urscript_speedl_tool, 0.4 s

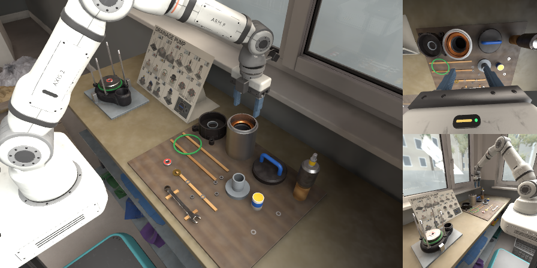R 135 541 701, -1 100 1, 67 1 -74, 68. Base. Camera 809, 0 68 73, 100 1 0

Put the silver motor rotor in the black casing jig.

speedl(in_tool([0.048, 0.286, 0.024, 0.00, 0.00, 0.00]), a=5)
rq_move(97)
set_base([0.000, 0.000, 0.000])
